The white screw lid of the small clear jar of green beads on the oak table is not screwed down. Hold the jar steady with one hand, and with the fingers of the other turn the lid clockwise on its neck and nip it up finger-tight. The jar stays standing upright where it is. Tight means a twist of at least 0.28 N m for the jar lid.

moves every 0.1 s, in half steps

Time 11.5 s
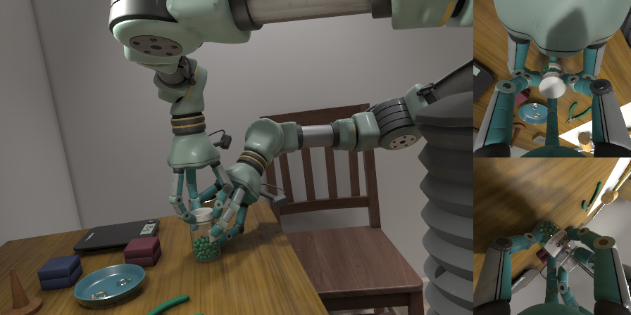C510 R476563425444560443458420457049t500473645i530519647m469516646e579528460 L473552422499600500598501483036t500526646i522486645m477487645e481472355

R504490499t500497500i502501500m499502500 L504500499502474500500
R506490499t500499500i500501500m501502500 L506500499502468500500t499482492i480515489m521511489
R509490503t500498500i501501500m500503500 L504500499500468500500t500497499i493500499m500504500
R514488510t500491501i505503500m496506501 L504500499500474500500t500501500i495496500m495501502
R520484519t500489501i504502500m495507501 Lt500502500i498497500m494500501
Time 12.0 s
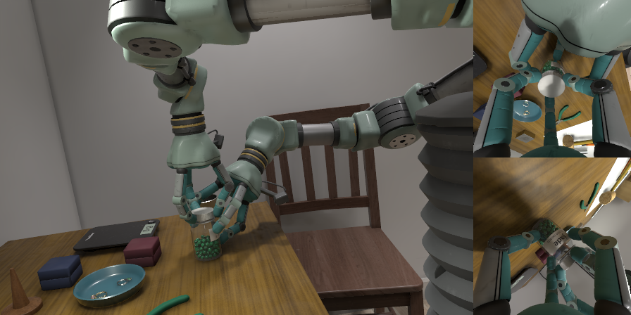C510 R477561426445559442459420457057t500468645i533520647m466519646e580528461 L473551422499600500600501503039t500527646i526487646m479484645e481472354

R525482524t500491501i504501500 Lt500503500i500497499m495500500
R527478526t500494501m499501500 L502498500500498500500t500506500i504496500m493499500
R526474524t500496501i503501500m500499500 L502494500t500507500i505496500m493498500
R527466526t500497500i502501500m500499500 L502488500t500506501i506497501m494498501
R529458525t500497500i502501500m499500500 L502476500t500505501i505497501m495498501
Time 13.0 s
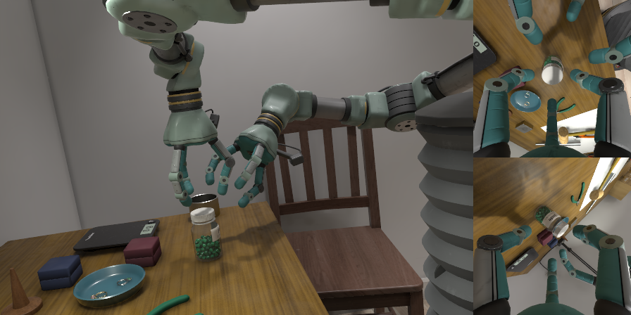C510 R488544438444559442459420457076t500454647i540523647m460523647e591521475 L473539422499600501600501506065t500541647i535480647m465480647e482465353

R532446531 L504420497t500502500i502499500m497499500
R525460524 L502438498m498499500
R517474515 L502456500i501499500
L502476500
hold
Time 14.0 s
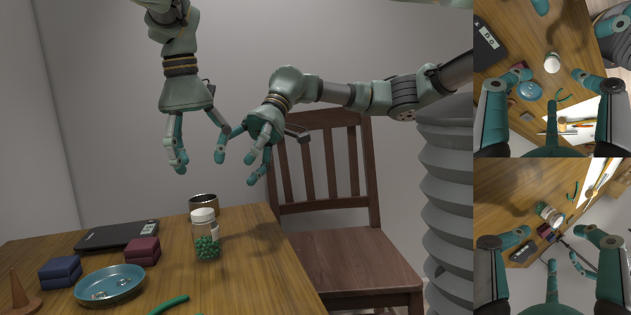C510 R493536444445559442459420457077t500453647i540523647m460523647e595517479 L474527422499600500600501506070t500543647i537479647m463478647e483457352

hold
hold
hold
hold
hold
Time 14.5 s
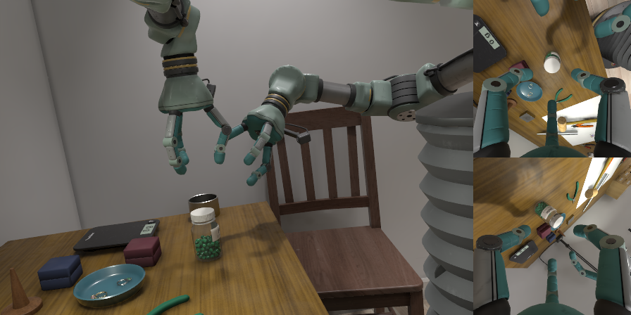C510 R493537444445559442459420457077t500453647i540523647m460523647e595517479 L474527422499600500600501506070t500543647i537479647m463478647e483457352

done
